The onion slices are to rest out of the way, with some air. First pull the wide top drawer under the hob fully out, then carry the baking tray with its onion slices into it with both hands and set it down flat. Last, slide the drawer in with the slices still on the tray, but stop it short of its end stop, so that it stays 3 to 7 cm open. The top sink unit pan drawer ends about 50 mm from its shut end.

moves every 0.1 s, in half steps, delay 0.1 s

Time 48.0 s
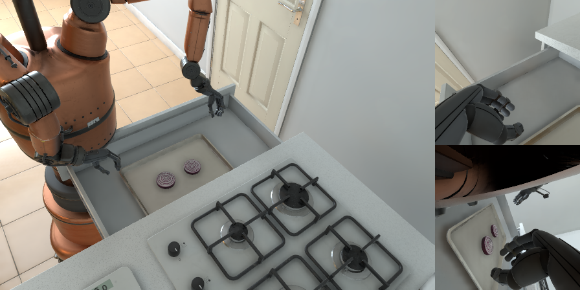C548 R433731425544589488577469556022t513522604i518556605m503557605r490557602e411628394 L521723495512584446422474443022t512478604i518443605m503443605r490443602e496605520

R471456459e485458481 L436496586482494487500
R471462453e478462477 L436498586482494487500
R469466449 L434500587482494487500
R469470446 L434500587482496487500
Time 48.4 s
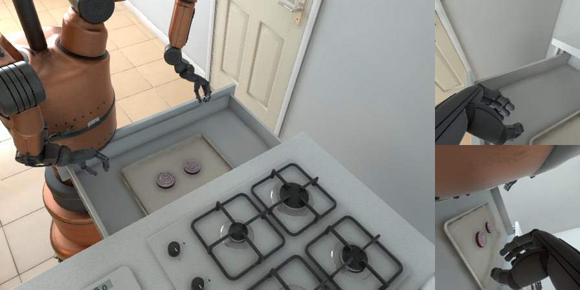C548 R426722416544589488577469556022t513522604i518556605m503557605r490557602e408618389 L508722514521575437422474443022t512478604i518443605m503443605r490443602e486608543

R471472445 L434504587482496487500
R474474445 L440510584483494486500
R475474443 L447536572486496489500
R475474443e475472486 L461562552489498491500
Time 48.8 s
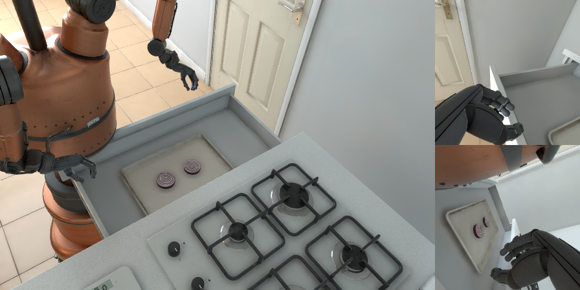C548 R420716404544589488577469556022t513522604i518556605m503557605r490557602e401611384 L494724532531564429422474443022t512478604i518443605m503443605r490443602e470614560

R475478449e482474490 L480574525493498496500
R482482459 L496572504
R486486466 L504558496
R489490477 L504542496
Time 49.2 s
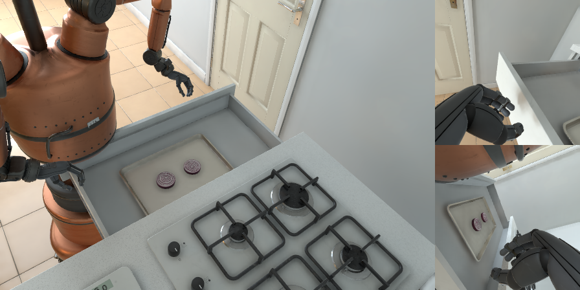C548 R415712393544589488577469556022t513522604i518556605m503557605r490557602e397605381 L491739537533559426422474444022t512478604i518443605m503443605r490443602e464631564

R493494490 L501522499
hold
R500500500 L499500499500500500500
hold
L501498496
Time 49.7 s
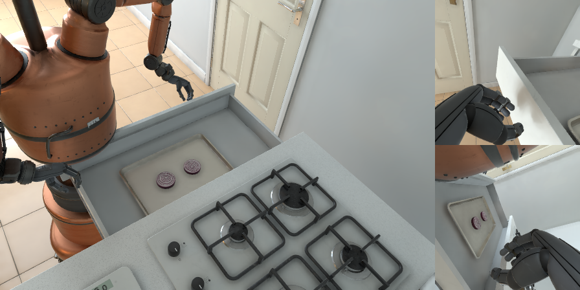C548 R414711391544589488577469556022t513522604i518556605m503557605r490557602e395604380 L491743536533559427422474444022t512478604i518443605m503443605r490443602e463636563

L513498485
L526498466
L540500447
L551500430
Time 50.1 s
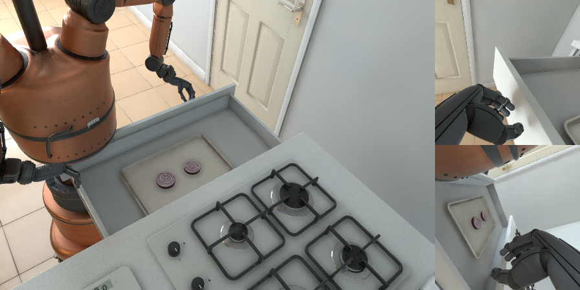C548 R414711391544589488577469556022t513522604i518556605m503557605r490557602e395604380 L494743533533559427422474444022t512478604i518443605m503443605r490443602e465636562

L562498409
L570498397
L569498399i501498501
L566498404i502498501
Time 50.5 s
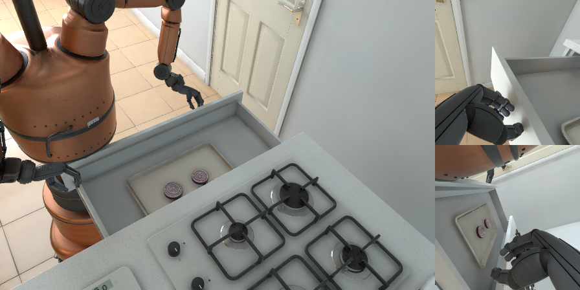C548 R414711392544589488577469556022t513522604i518556605m503557605r490557602e395604380 L505743518533560427422474443021t512478604i517444605m503443605r490443602e474637555

L566498407i502499501
L566498407
L566498404
L566498404
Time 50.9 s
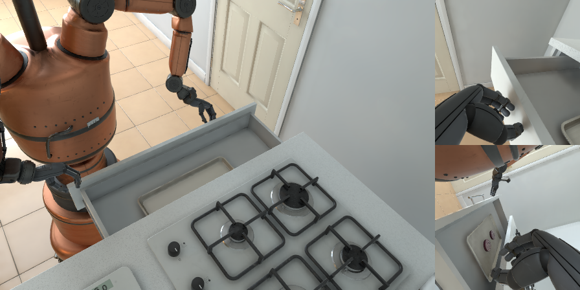C548 R414711392544589488577469556022t513522604i518556605m503557605r490557602e395604380 L519743499533560427422474443022t512478604i517443605m503443605r490443602e483639543

L567498403i501500501
L567498406
L567496406
L566498407
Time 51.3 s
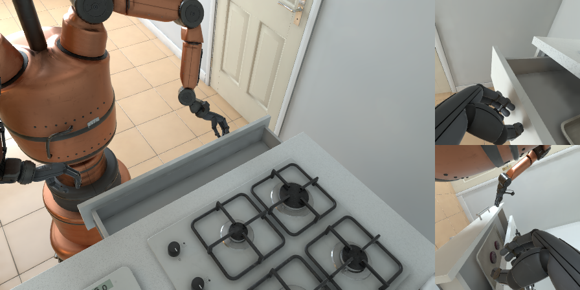C548 R414711391544589488577469556022t513522604i518556605m503557605r490557602e395604380 L533743480533559427422474443022t512478604i518443606m503443605r490443602e491641529

L561496411i501500499
L554496421
L547498431i501501499
L541498440
